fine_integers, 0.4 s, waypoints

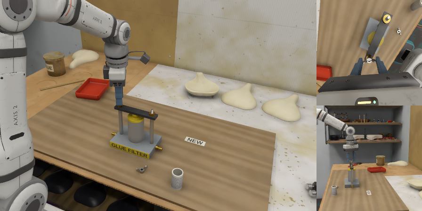R 494 -19 190, 0 0 -100, -90 -44 0, 39. Base. Camera -181 -424 657, 79 31 -54, 38 -92 3
49388,-1908,18966,-26680,16560,-73,3900,0,0,0

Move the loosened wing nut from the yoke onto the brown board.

49398,-1905,20062,-26684,16561,-81,3002,11,0,0
